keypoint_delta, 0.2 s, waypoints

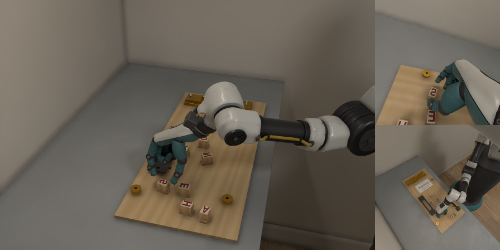R -47 597 738, -16 95 -27, -86 0 51, 25, tips 15 19 124, 16 73 125, 6 44 74, -10 40 66, -22 39 60. Base. Camera 654, 1 53 85, 100 -1 0

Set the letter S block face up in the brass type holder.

R499512499498500504505500499t499501500i500501500m500500501r500500500l500500500 B500500500
